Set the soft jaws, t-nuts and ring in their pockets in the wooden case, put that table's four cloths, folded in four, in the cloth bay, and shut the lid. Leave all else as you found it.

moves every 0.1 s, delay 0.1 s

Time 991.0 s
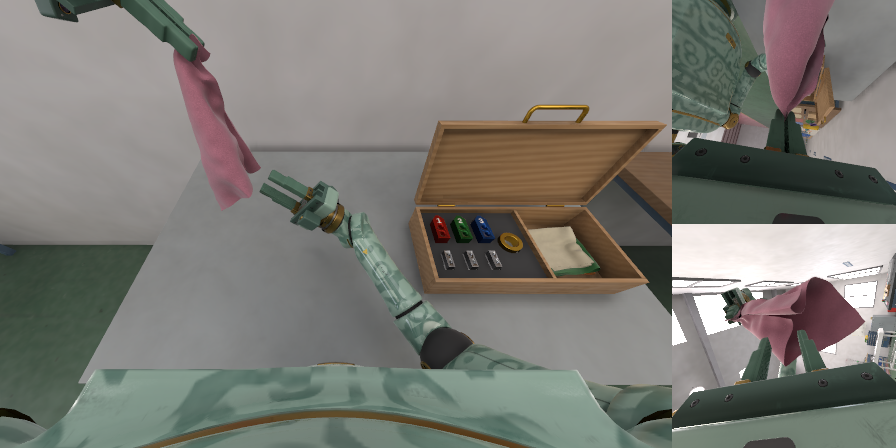C554 R465577331420442515443582511038e545611260 L456527334571567477531500595002e385523291 E500554

R488493502
R487492502499500499500e496496508
R486491502e497495509 L501499499
R487490502e497495509
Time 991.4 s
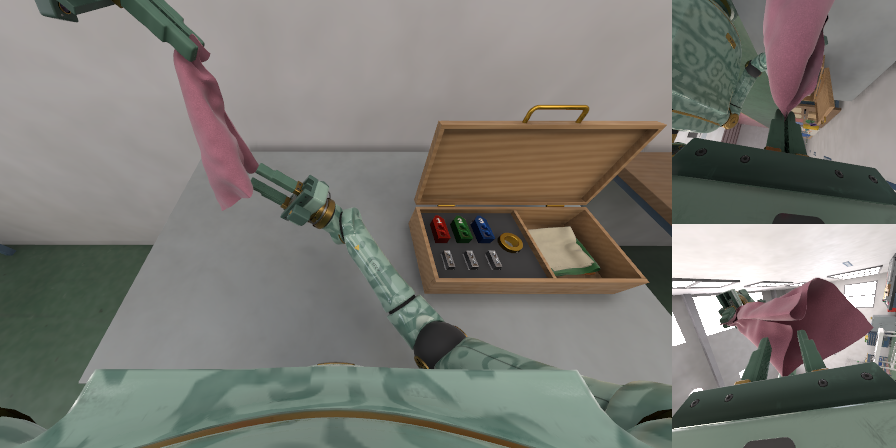C554 R459574332419443515444582511038e542609263 L456527334571567477531500595002e385523291 E500554

R488491502e495496508
R489492501e497496507
R491492501e498496507
R493493500e498497505
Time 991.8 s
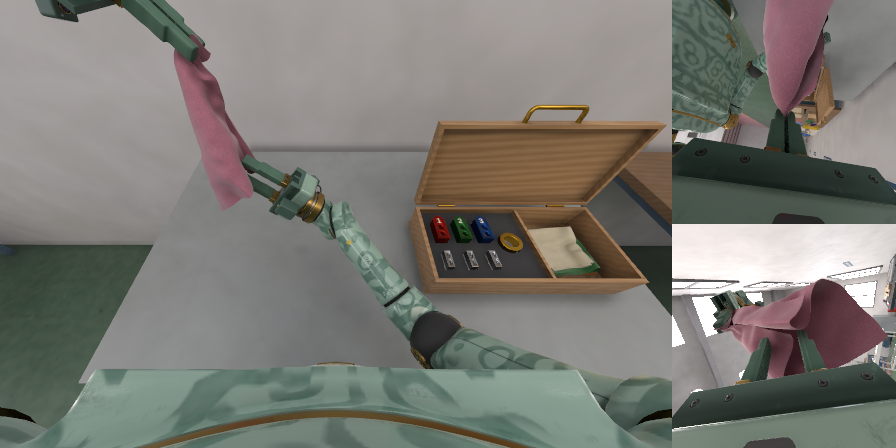C554 R454571333419443515444582510038e541607266 L456527334571567477531500595002e385523291 E500554

R496493500
R497494500
R499496500
R500498500
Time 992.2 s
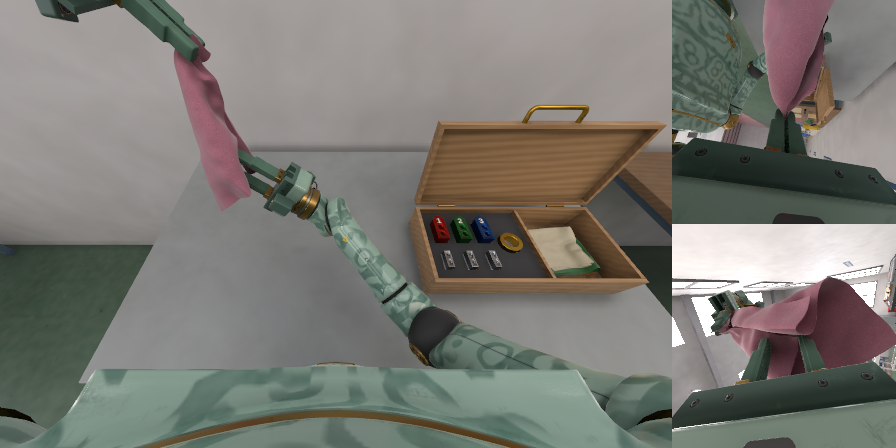C554 R453568334419443515444582510038e540607267 L456527334571567477531500595002e385523291 E500554

hold
hold
hold
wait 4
R500500500500500500505
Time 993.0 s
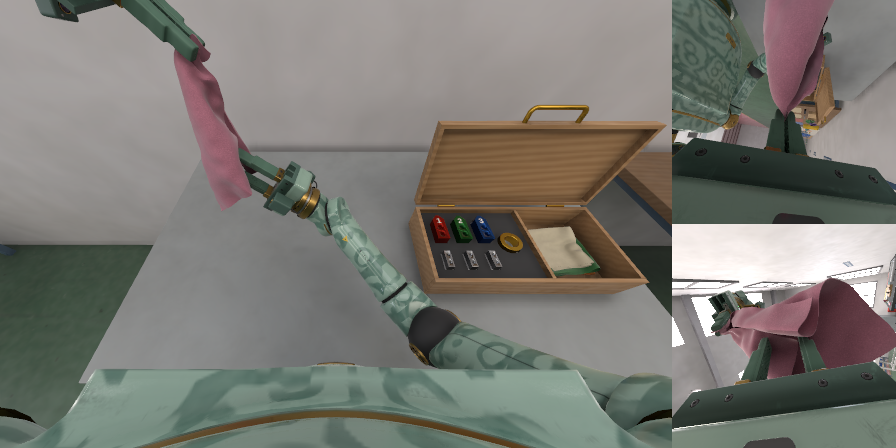C554 R453568334419443515444582510038e540607267 L456527334571567477531500595002e385523291 E500554

R501499500500500500511
R501499501
R502499501500500501505
hold
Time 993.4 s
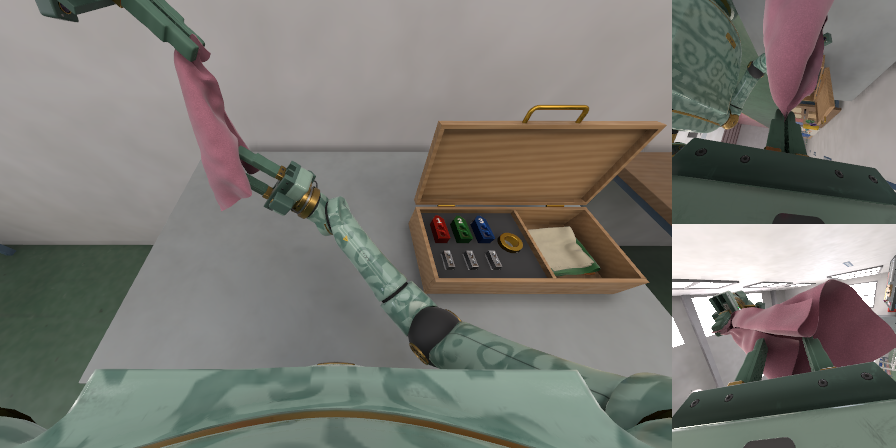C554 R453568334419443515444582510054e540607268 L456527334571567477531500595002e385523291 E500554

R501499501
hold
hold
hold
